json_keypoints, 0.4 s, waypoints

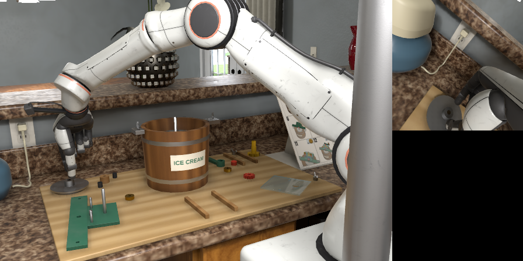R 761 393 72, 0 0 -100, 100 1 0, 21, tips 21 37 177, 21 96 178, 9 61 105, -14 57 94, -30 55 85. Base. Camera -346 516 430, 88 -42 -24, -44 -90 -3
{"arm": {"points": [760.8, 392.8, 192.0, 740.3, 392.3, 72.0, 781.2, 392.8, 72.0], "thumb": [21.1, 36.7, 177.0], "index": [21.4, 96.4, 178.1], "middle": [8.9, 61.4, 105.2], "ring": [-14.3, 56.9, 93.5], "little": [-30.2, 55.2, 84.5]}, "base": [0.0, 0.0, 0.000]}

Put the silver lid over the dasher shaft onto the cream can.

{"arm": {"points": [763.3, 396.5, 163.7, 743.4, 396.6, 43.6, 784.1, 397.1, 43.8], "thumb": [21.8, 36.1, 177.1], "index": [21.2, 96.2, 177.9], "middle": [8.8, 61.6, 105.5], "ring": [-14.4, 56.9, 93.4], "little": [-29.6, 55.3, 84.2]}, "base": [-0.1, 0.0, 0.000]}
